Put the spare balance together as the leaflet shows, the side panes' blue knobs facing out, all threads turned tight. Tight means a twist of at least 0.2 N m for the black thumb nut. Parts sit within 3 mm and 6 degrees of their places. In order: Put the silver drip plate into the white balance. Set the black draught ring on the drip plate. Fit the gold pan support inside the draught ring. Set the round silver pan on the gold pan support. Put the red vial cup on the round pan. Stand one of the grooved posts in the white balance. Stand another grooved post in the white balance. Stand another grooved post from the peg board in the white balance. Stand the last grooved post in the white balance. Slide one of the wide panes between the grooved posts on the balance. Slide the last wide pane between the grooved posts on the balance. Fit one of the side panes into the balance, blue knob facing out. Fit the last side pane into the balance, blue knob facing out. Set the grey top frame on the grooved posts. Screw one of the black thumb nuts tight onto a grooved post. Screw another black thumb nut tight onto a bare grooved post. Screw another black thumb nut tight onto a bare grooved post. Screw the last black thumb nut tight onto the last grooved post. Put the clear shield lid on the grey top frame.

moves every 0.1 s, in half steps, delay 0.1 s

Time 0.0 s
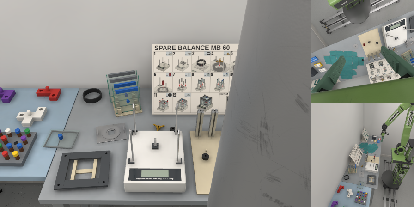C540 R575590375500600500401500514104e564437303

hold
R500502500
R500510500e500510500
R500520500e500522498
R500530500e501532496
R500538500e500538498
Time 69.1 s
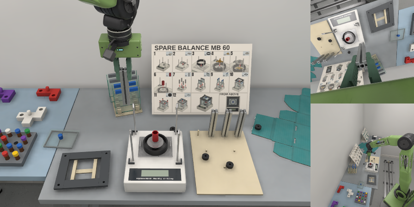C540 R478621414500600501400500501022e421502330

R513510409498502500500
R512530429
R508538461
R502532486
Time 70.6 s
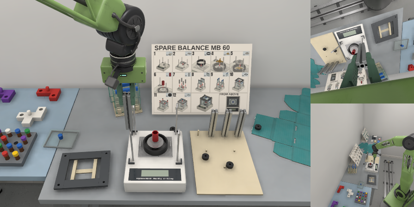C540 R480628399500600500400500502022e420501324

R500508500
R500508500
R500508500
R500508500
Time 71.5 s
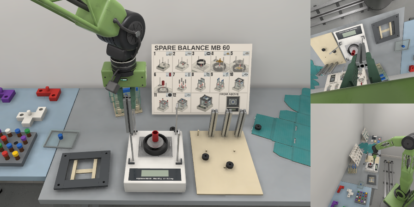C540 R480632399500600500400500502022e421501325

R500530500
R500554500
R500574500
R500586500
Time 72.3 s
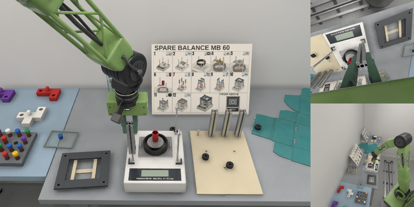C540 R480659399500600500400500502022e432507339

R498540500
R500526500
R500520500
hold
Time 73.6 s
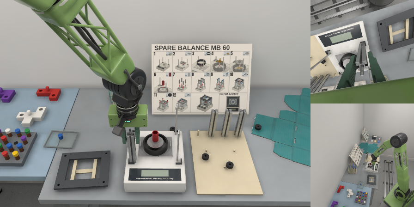C540 R480668399501600500400501502031e438510347

R500488500
R500474500
R500448500
R502428502
R515414506
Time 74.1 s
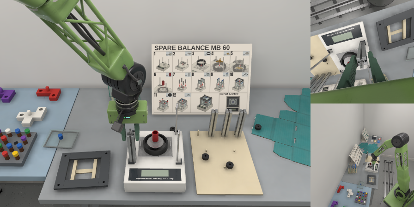C540 R480662399501600500400501502031e435508343

R534418517
R560446531500500502500
R581476544500500502503
R594500552
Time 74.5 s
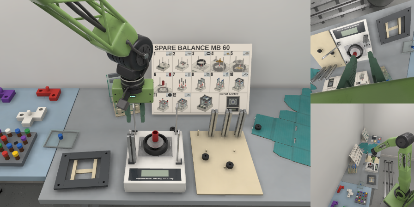C540 R487646402500600500400500502031e432506337

R594508550
R592510547
R594512550
R594510550
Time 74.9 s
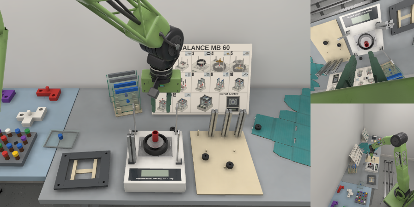C540 R509647415500600500400500502034e448514349

R594510550
R592510549
R592510549
R592510549
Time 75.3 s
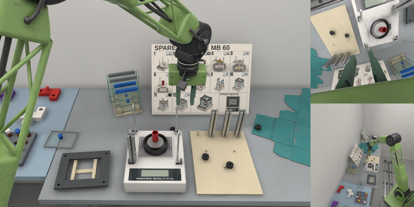C540 R529649425499600500400499502034e462523359

R592512549
R590522547
R583536544
R560554533
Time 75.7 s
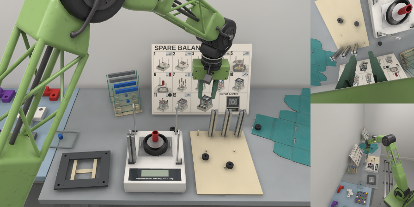C540 R548652436500600500400500502034e476535368

R535564521
R515554508
R504536503
R500516500
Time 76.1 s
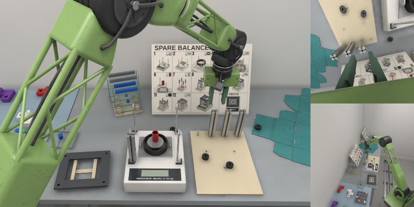C540 R555663440500600500400500502034e482541373

hold
hold
hold
hold
R498508500
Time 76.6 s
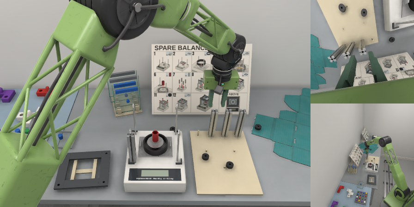C540 R555665440500600500400500502034e482542373

R498518500
R498536500
R498548500
R498552500
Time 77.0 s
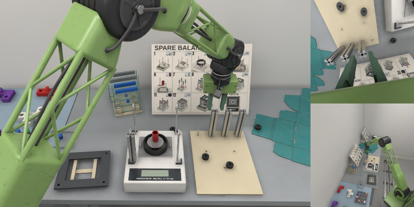C540 R555671440500600500400500502034e483543374

R498548500
R500538500
R500526500
R500512500
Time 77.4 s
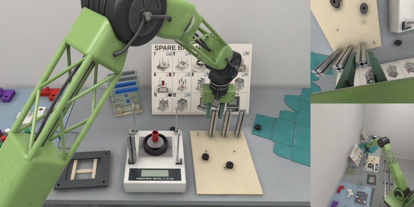C540 R554680440500600500400500502034e486547377

hold
hold
R500498500500498500478
hold
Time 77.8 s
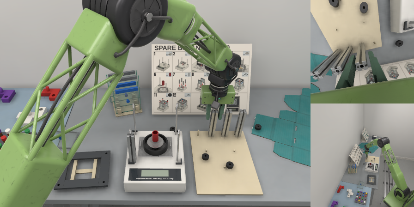C540 R554681440500600500400500502034e487548377

hold
hold
hold
hold
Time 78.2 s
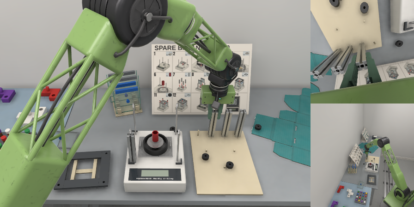C540 R554681440500600500400500501022e486548377

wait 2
R500486500
R500470500
R500448500
R500432498
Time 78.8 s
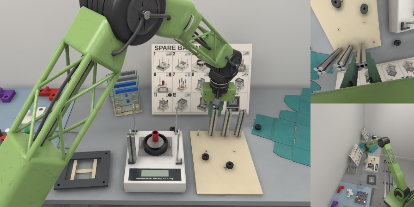C540 R554675440500600500400500501022e485545376

R500412498
R500396500
R496388499
R488388498
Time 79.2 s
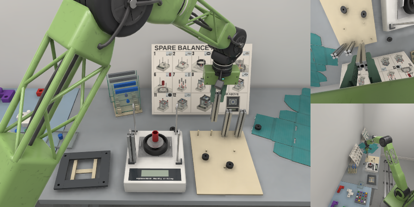C540 R554654440500600500400500501022e479538370

R470392496
R450402495
R426420492
R409440489
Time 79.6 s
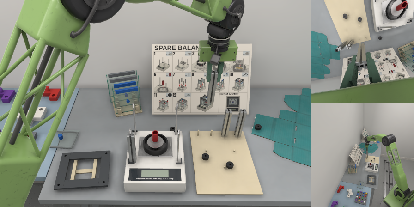C540 R547635439500600500400500501022e471531365

R397458487500502502500
R391472487
R389478486
R387478486500500500500
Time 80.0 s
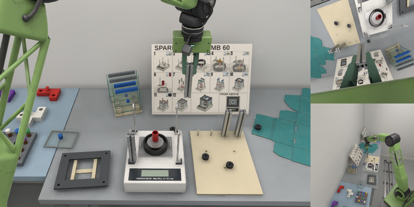C540 R524627436500600500400500502022e455520358

R389478486
R389480486
R389480486
R391482487
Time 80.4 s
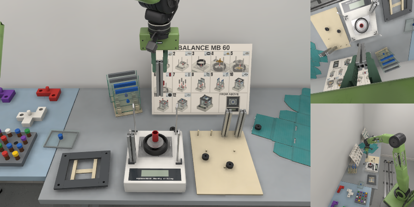C540 R497622432500600500400500502022e435510347

R405500488
R422522491
R456532496
R484528498
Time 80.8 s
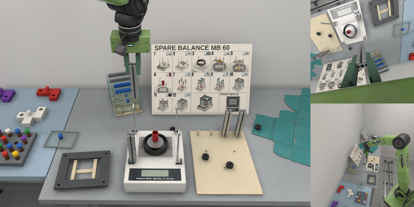C540 R482625430500600500400500502022e428507343

R498518500
hold
hold
R502500500
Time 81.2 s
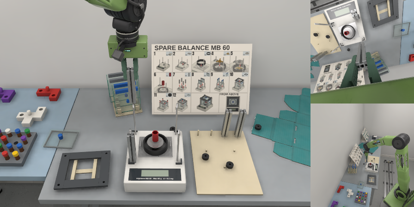C540 R481628430500600500400500502022e428507344

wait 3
R500500500
R500504500
R500508502
R500510502
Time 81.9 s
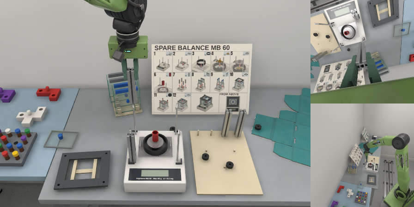C540 R481629430500600500400500502022e428507345

R500510500
R500508498
R500508500
R500508500
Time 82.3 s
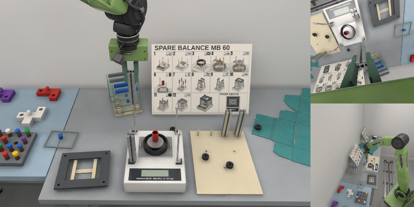C540 R481630430500600500400500502022e428508346

R500506500
hold
hold
R500512500
R500530500
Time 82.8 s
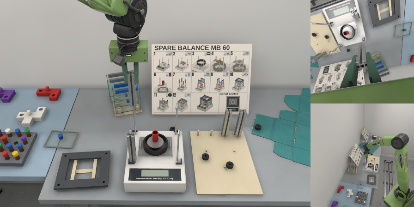C540 R481632430500600500400500502022e429508346

R500554500
R500574500
R500586500
R500590500
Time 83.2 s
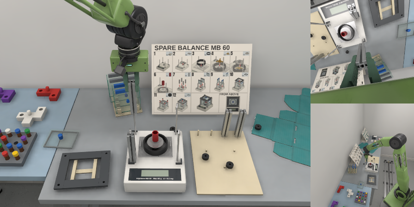C540 R481642430500600500400500502022e432510351

R500584500
R500578500
R500558500
R498540500
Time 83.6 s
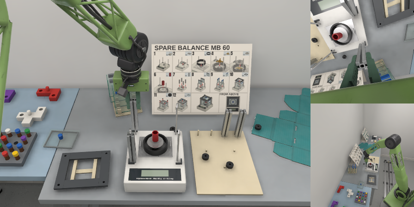C540 R481661430500600500400500502022e438515361

R500524500
R500520500
R500510500
hold
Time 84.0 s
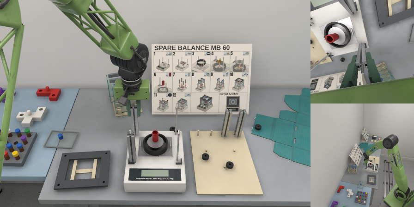C540 R481668430500600500400500502022e440518365

hold
hold
R500500500500500500510
R500500500500500500509
hold
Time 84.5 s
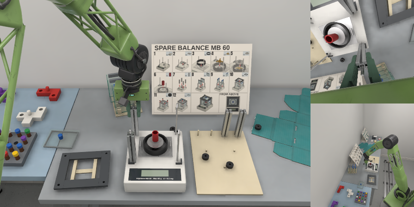C540 R481668430500600500400500502022e440518365

hold
hold
hold
R500488498
R500472498
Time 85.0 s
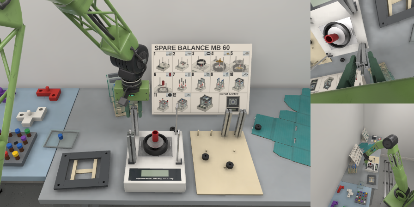C540 R481668430500600500400500502031e440518365

R500446500
R504428503
R520414503
R540418502
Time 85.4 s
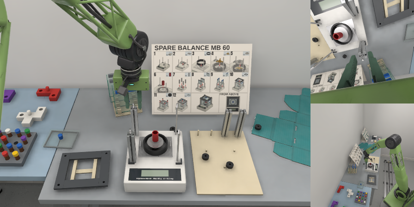C540 R483653430500600500400500502031e436513357

R570446506
R594478509500500500503
R607502513
R607508511
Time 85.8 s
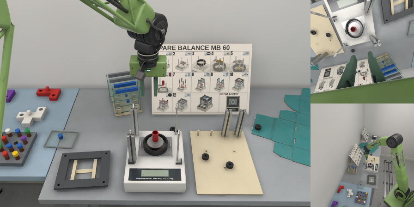C540 R498645432500600500400500502033e440514355

R608510509
R608512509
R606510511
R606510511
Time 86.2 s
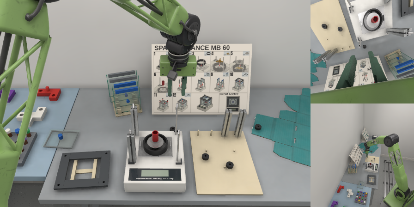C540 R523648434499600500400499502034e458523362

R606510511
R607510511
R606510509
R606512509
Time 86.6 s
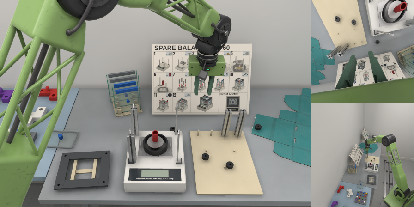C540 R543649437499600500400499502034e469530365

R604520511
R595534512
R570554506
R542566504
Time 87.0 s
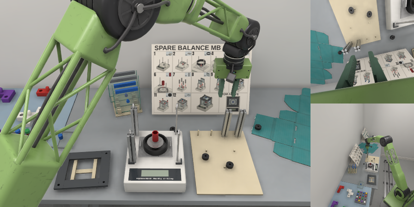C540 R564655439499600500400499502034e484541370

R518556503
R506538501
R500516498
hold
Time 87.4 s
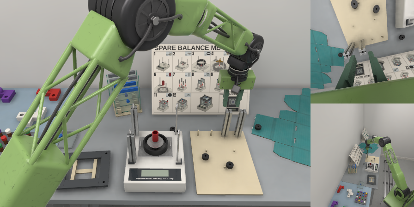C540 R568665439500600500400500502034e490548373

hold
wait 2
R500508502
R498518502
R498534502
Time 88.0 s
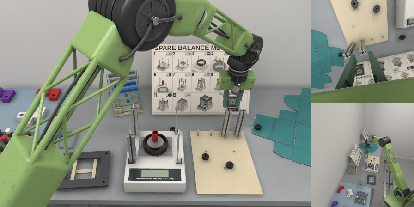C540 R568666439500600501400500502034e490548373

R498546500
R500554500
R498552500
R500538500500498500500
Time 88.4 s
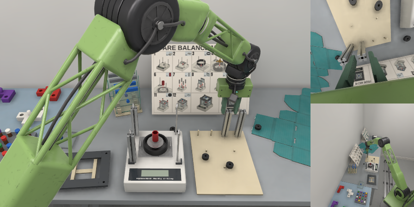C540 R568675440500600500400500502034e492551376

R500524500
R500512500
hold
hold
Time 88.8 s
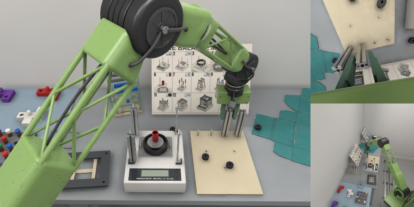C540 R567681440500600500400500501034e494554377

R500500500500500500478
hold
hold
hold
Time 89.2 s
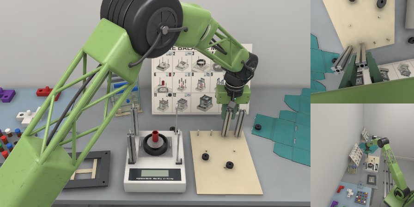C540 R567681440500600500400500501022e494554377

hold
hold
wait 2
R500488500
R500472500
